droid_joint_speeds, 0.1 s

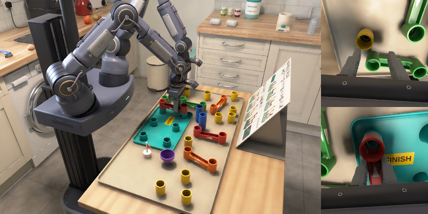R joints -53 66 -22 86 7 43 36, 421 110 57, 0 0 -100, -1 -100 0, 23. L joints -1 29 -18 118 -21 31 -3, 386 290 80, 0 0 -100, -12 -99 0, 49. Torso joints 563. Base. Camera 772 -901 761, -33 77 -55, 92 39 -2

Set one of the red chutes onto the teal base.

[-0.04, 0.01, -0.06, 0.01, 0.08, 0.00, -0.06, 0.55, 0.00, 0.00, 0.00, 0.01, 0.00, -0.01, 0.00, 0.55, 0.002, 0.000, 0.000, 0.00]
